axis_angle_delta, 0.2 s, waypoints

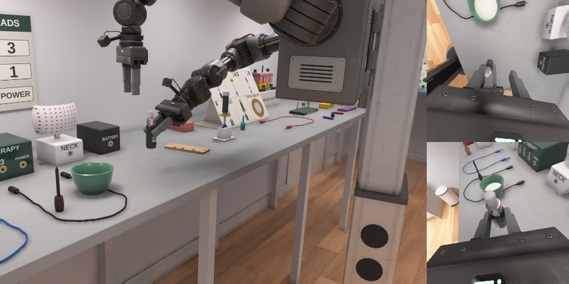R 521 89 129, 30 80 -52, 94 -35 0, 29. L 568 121 251, 0 1 -100, 85 -53 -1, 52. Base. Camera -108 1044 403, 40 -88 -26, -91 -42 4

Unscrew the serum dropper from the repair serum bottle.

right position: 0.0 0.0 0.0; gripper: 0.0
left position: 0.0 0.0 0.0; rotation: 0.27 -0.06 0.96 0.5
